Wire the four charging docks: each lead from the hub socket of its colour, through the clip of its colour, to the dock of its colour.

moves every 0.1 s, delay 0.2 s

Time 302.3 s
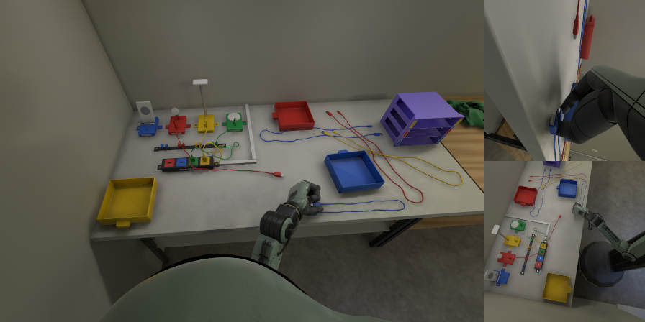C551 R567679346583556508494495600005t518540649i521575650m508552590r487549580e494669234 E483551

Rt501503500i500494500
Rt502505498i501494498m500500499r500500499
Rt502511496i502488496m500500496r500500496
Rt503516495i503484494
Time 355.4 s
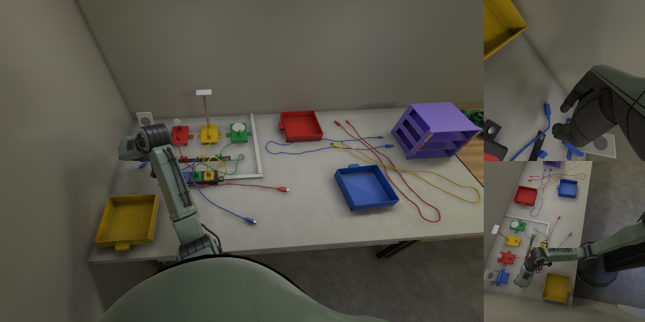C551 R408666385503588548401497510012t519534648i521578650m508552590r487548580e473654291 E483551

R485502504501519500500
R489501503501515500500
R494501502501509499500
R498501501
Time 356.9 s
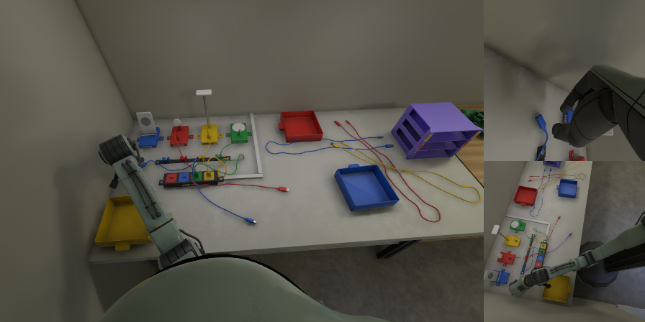C551 R401667387521586546411497546012t519534648i520578650m508552590r487548580e465653288 E483551

R502508499513513493500
R502509499513513492500
R502509499512512493500
R502511499509508495500
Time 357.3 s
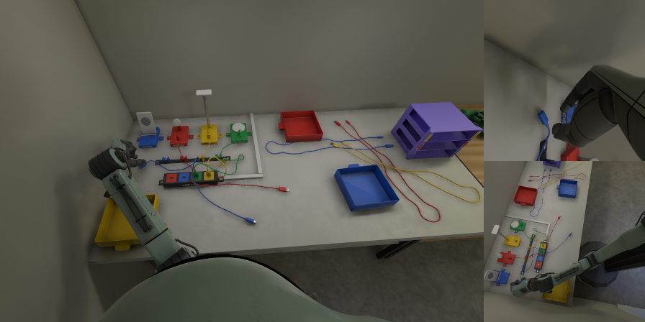C551 R402670387536576554419496559012t519534648i520578650m508552590r487548580e463656281 E483551

R501513499506504497500
R500513499
R500512500
R501510500
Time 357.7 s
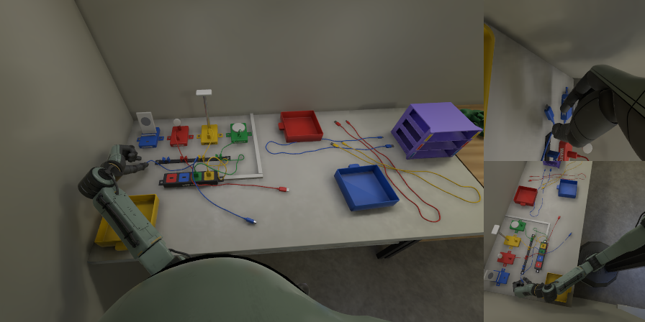C551 R403675386546567558426493566012t519534648i520578650m508552590r487548580e463657278 E483551

R501506500
hold
hold
R500501501
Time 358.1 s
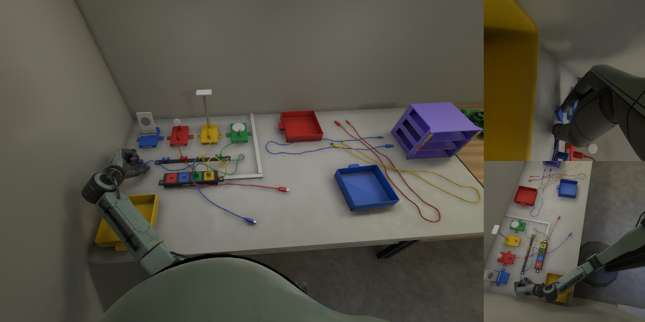C551 R403678386546567559426493566012t519534648i520578650m508552590r487548580e463657278 E483551

hold
Rt501501500i500499500
Rt501504500i500495500
hold
Rt501504500i500495500
Rt501504500i500495500
Rt501504500i500495500
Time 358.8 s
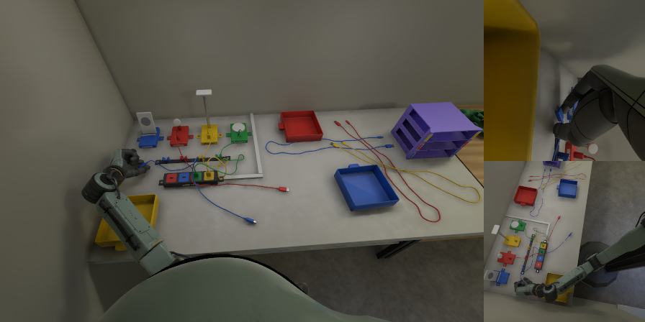C551 R403678386546567559426493566007t518537648i521574650m508552590r487548580e463657278 E483551

Rt501504500i500495500
Rt501500500i500499500
Rt502505499i501494498m500500499r500500499
Rt502511497i502488496m500499496r500500496
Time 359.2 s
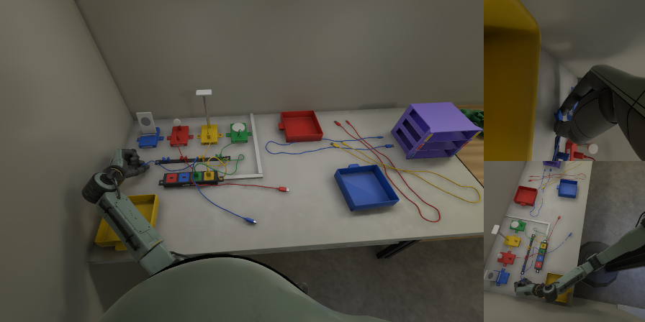C551 R403679386546567559426493566003t518539649i521570651m508552590r487548580e463657278 E483551

Ri502489496
Rt502506498i501494498m500500496r500500496
Ri501495498m500500496r500500497
Rm500500496r500500497
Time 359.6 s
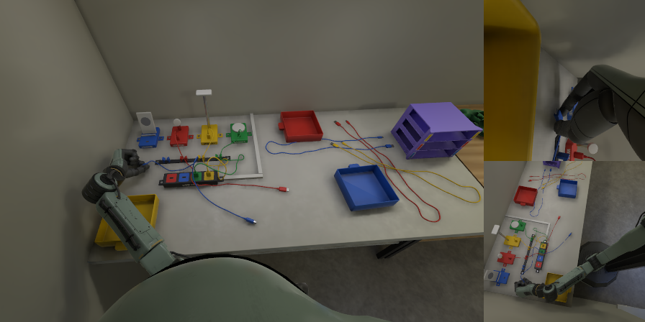C551 R403679387546567559426493566001t518540648i522568650m508552586r487548576e463657278 E483551

Rm500500496r500501497
R500499500
R500495500m500500496r500501497
R500490499
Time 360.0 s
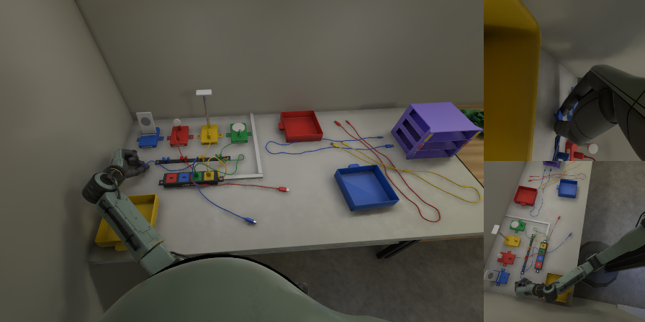C551 R403678386546567559426493566001t518540648i522569650m508552582r487549572e463657278 E483551

R502483497499499500500
R506479492498497500500m500501498r500501498
R514479482497494501500
R522482472496491501500t501507498i501494498m500501499r500501499
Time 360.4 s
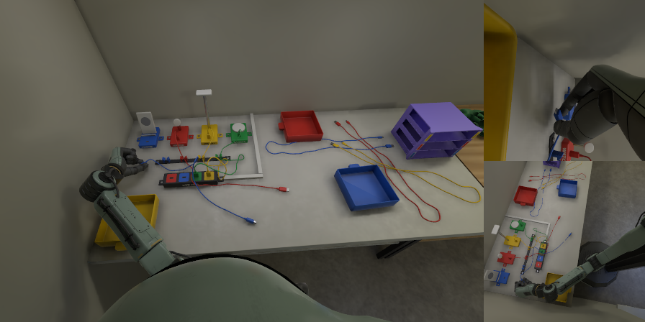C551 R404673385545567559425494565001t519540648i522569650m508552578r487550570e464657277 E483551

R528486466496489500500t501509498i501492498m500501499r500501499
R531489462496488500500t501510497i501491497
R532494461497489501500t502511497i502489496
R531498462497490501500t502513496i502487495
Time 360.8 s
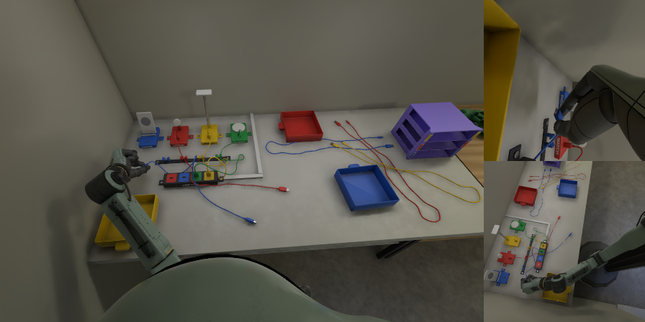C551 R414666373535571561416496553002t519540648i522569650m508554577r487551568e476664268 E483551

R525500468497491501500t502514496i502486495
R518501477497494500500m500500499
R510502488
R503501497499500500500t503514496
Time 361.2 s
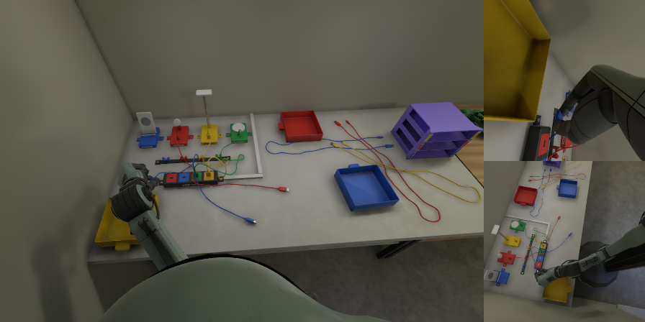C551 R425664357524574563408496540001t518540648i522568650m508554576r487551568e488668257 E483551

R500501500t503512497i502489497
Rt502507498i501494498
Rt502506499i501495499
R501504501503500498500m500500501
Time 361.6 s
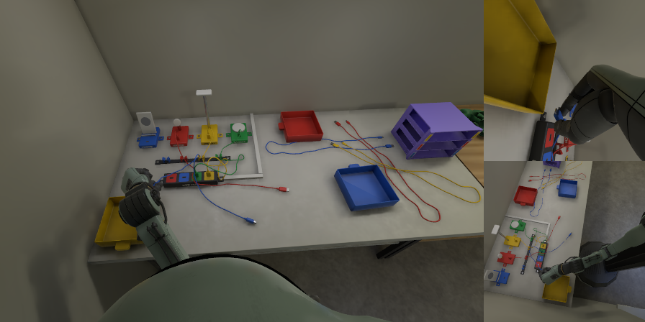C551 R427665355523574563408496539002t519541648i522568650m508554576r487551568e489668257 E483551

R502510502507500497500
R502514503508500496500t501506498i501494498
R503515503506500497500t501507498i501492497
R503512503499500500500t501506498i501494498
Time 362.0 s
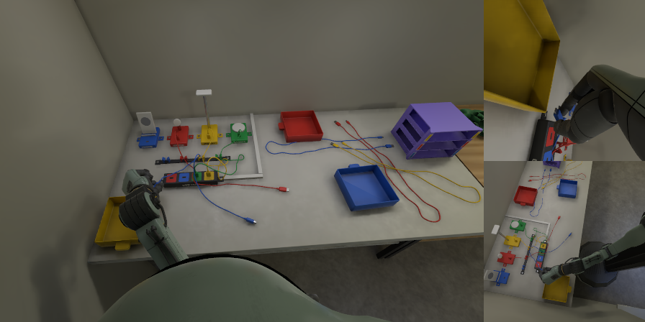C551 R428667356526569567408497539002t519540649i522569651m508554576r487551568e492669253 E483551

R502507503491500504500
R501503503486499506500
R501501503484499506500
R501500503483500507500t501507498i500493498
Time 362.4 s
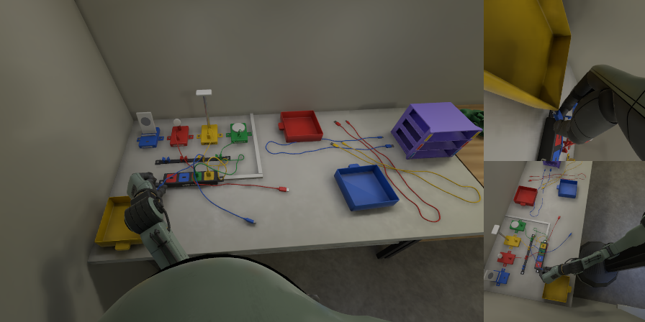C551 R429672358524574563408497539002t519540648i522569650m508554576r487551568e491668255 E483551

R502501503482500507500
R502501504482499507500t502506499i501494498
R501501505483500507500t502507498i501493497
R502501505483500507500t502508498i502491497
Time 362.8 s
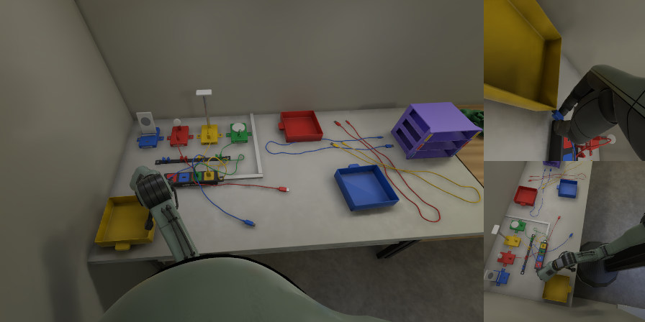C551 R429673358515590541408498538002t519540648i522569650m508554576r487551568e487666266 E483551

R502501504483500507500t501507498i501494498m500500499
R502501505483500506500t501509498i501492498
R502502505483500506500
R502502505483500507500t501506498i501494498
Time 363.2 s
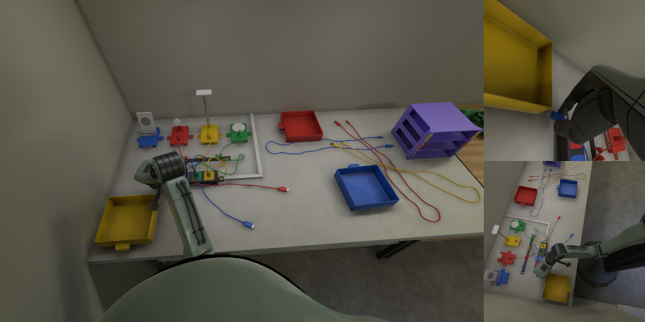C551 R429674359505598517408498539002t519540648i522569650m508554576r487551568e485663277 E483551

R502502505483500507500t501508498i501492498
R502502505483500507500t501509497i502491497
R502502505483500507500t501511497i502490497
R502502505483500507500t501513496i502488495
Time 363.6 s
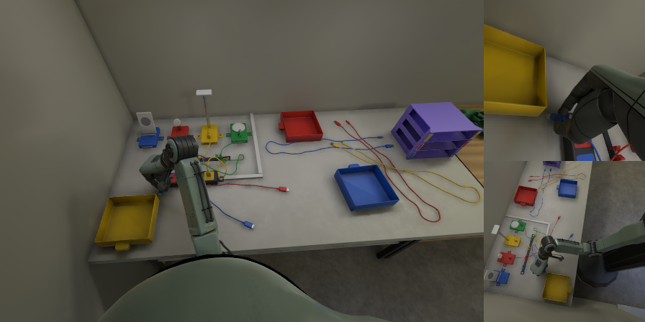C551 R429675359495599490408499539002t519540648i522568650m508554576r487551568e485659288 E483551

R502502505483500507500t501514496i501487495
R501503505483500507500
R501503504484500506500
R500499501491500504500t501515496
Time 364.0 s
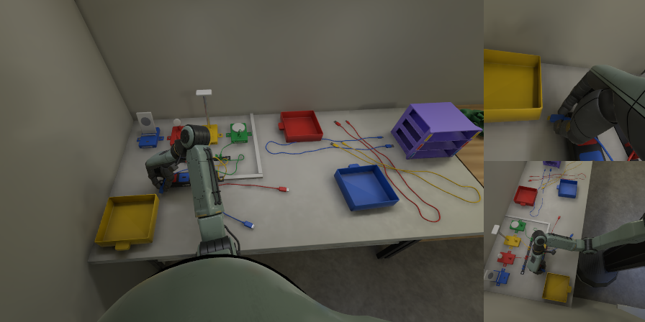C551 R430675360485592464408500538002t519540648i522568650m508554576r487551568e487654297 E483551

R499493498499500501500
R497487496506500497500
R496484495513500494500t502511497i502490497
R490484500516498493500
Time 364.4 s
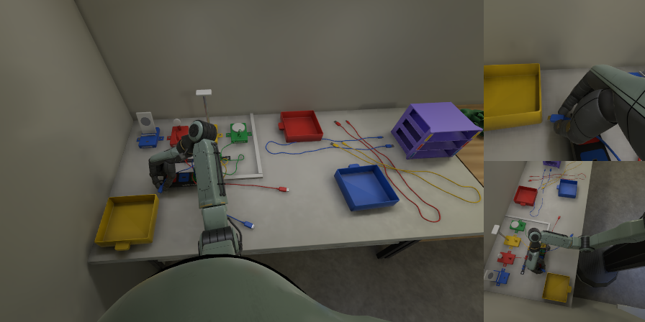C551 R429673360481588455408500538001t519541648i522568650m508554576r487551568e487653298 E483551

R482486508516496494500t502512496i502488496
R476488514516494494500
R474490516516493494500t501508498i501492498
R473492521515492495500t501507498
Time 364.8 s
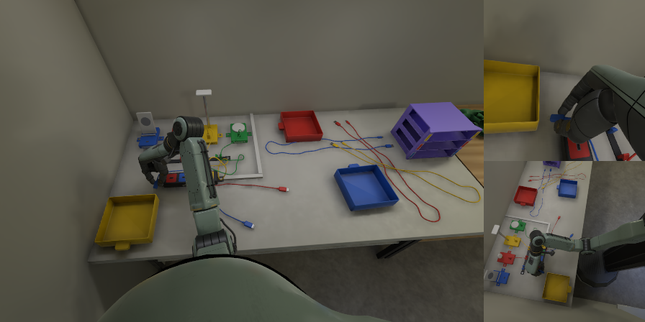C551 R424666362491597477406500534001t519541648i522569650m508554576r487551568e481652298 E483551

R472494529514492497500t501509498i501491497
R471496536513492498500t502511497i502489496
R471498539513492498500t502512496i502488495
R473500542512493499500t502514495i502487495
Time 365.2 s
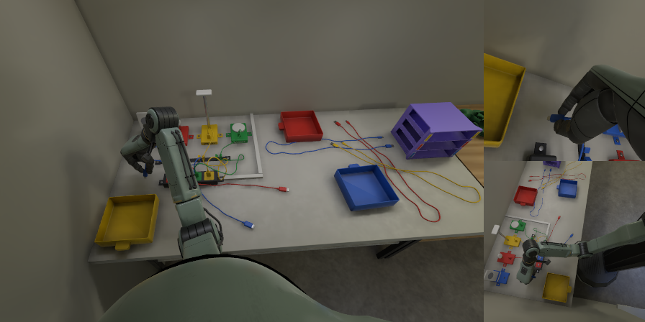C551 R412663374500600499403500522002t519540648i522568650m508554575r487551568e472645305 E483551

R476501544511493500500
R481501543510493502500
R485502541509493503500t502514496
R488503538508494504500
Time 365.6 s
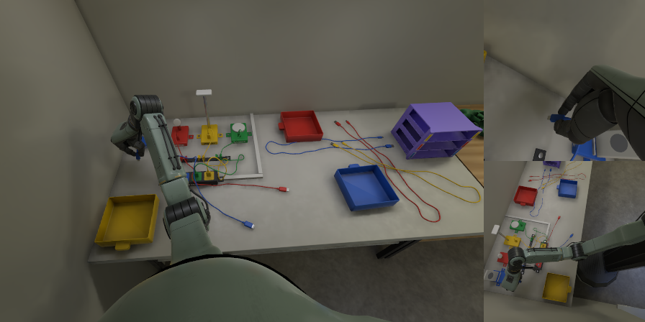C551 R400663394501599515401499511001t519541648i522568650m508554575r487551568e465633315 E483551

R490503533506496504500
R493502524505497503500
R497501512
hold
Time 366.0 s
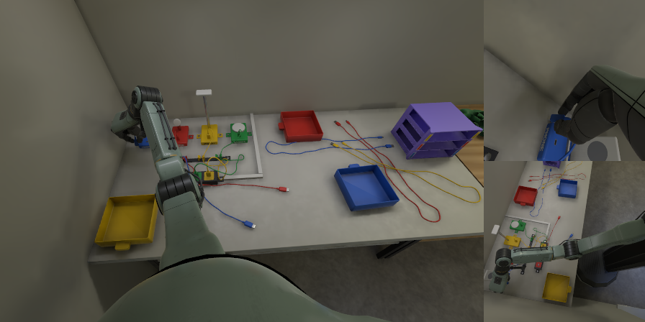C551 R394664409495597524400495502001t519541648i522568650m508554575r487551568e463622323 E483551

Rt502510497i502490497
Rt501505499i501495499
R500500500
Rm500500501
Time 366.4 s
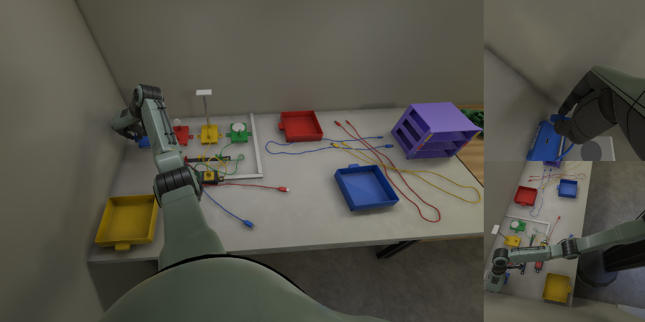C551 R394665411494596526400493501002t519541648i522569650m508554575r487551568e463621324 E483551

hold
hold
hold
R501501500504501501500
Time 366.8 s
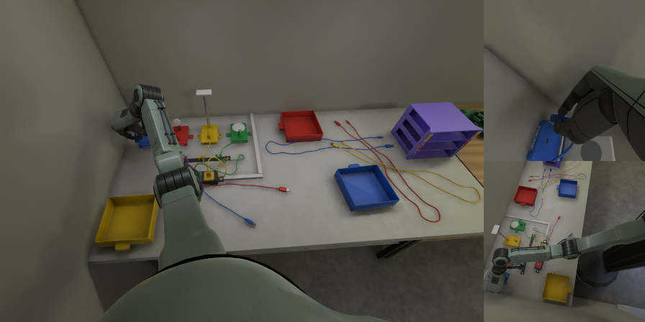C551 R394665411494596526400493501002t519540648i522569650m508554576r487551568e463622324 E483551

R503501499509502502500
R505501498514502503500t501506498m500500501r500500501
R506501499517502504500
R506503499518503505500t501507498i501493497
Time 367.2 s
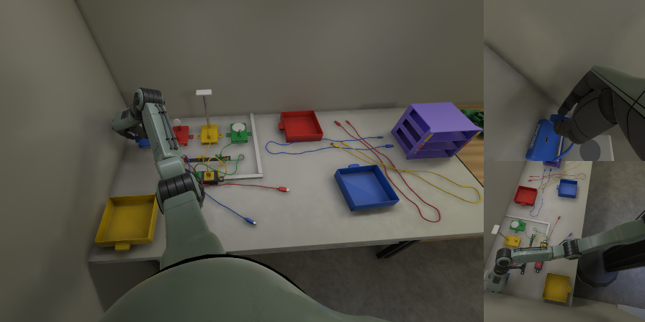C551 R394665411492593535400491502002t519540648i522569650m508554576r487551568e465631317 E483551

R506503499519503505500t501508498i501492497m500500499
R506503499519503504500t501510498i501491497r500500499
R506503499519504504500t501511497i501490497
R506503499518503505500t502512496i502488496
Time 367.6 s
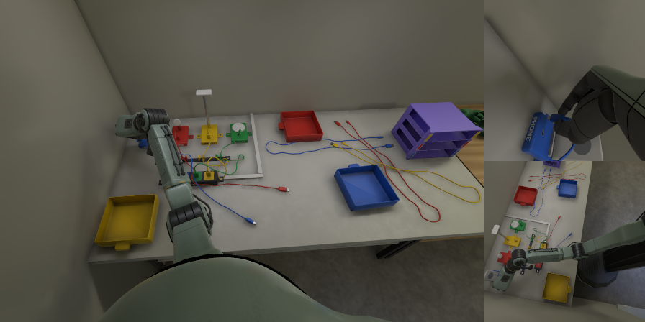C551 R397665412488579560401483503002t519540648i522569650m508554577r487551568e470645304 E483551

R506504500516502504500
R506505502510502502500t501511497
R506506502504501501500t501509498i501490497
R504505502t501505499i501494498
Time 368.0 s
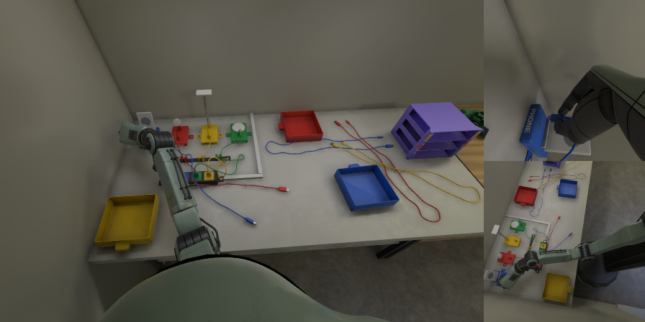C551 R399666413487561578403476502001t519541648i522569650m508554576r487551567e474653295 E483551

R503504501t501504499i501496499m500500501r500500501
R502502501
Rm500499502r500499502
hold
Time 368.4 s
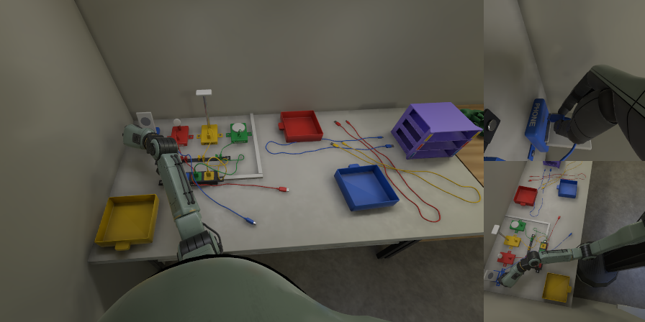C551 R401667414486560579403476502002t519540648i522569650m508554577r487551568e475653295 E483551

hold
R500501500
R500502500
R500502500
R500502500
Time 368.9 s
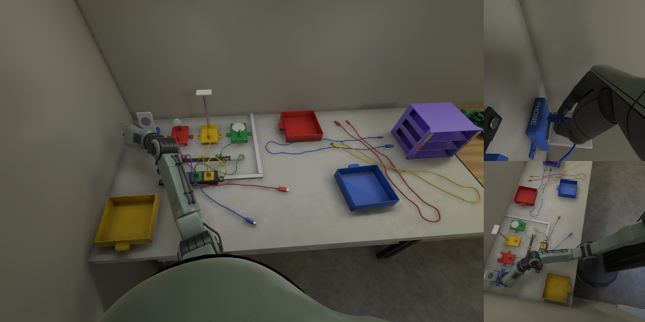C551 R401668414487560579403476502002t519540648i522569650m508553578r487550570e475653295 E483551

hold
R500501500
R500501499
R501501499
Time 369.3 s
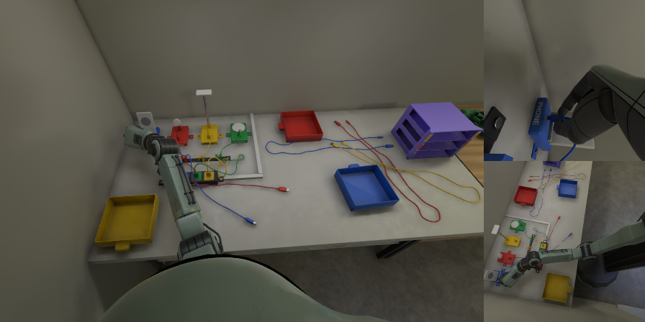C551 R401669414487560579403476502002t519540648i522569650m508553578r487550570e475653295 E483551

hold
R502501499
hold
R501501499
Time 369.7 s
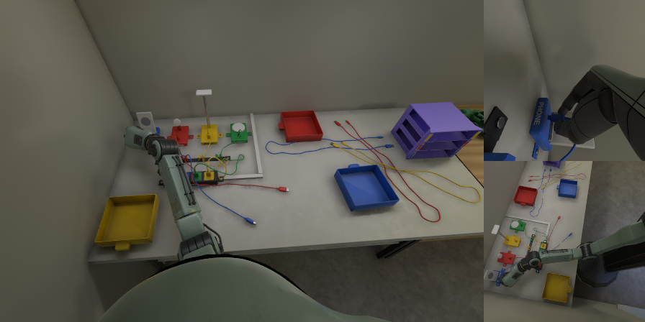C551 R402669414486560579403476502002t519540648i522569650m508553578r487550570e476654294 E483551

hold
hold
R500501501499499498500
R499501502497498497500
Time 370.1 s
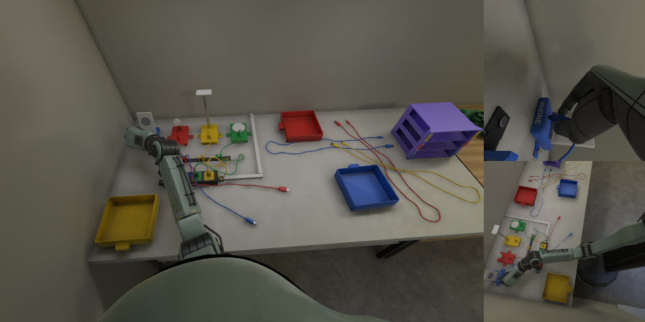C551 R402669413486560579403476502002t519540648i522569650m508553578r487550570e476654294 E483551

R498500503495500496500
R497500503495503496500
R497500502496502497500
R499500501497498497500
